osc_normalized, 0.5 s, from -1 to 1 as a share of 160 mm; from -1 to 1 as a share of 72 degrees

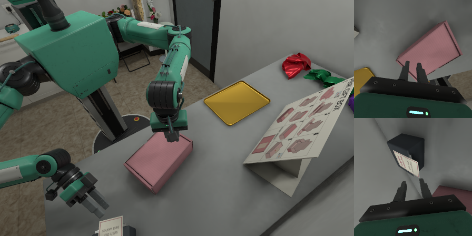R 635 -344 124, 82 1 -58, -53 42 -74, 36. L 674 -39 184, 0 0 -100, -75 -66 0, 20. Base. Camera 933 -253 695, -46 44 -77, 77 63 -9

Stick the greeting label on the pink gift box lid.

[0.013, -0.012, -0.047, -0.003, 0.002, -0.008, 0.35, -0.002, 0.003, 0.000, 0.000, 0.000, 0.000, 0.63, 0.000, 0.000, 0.000]
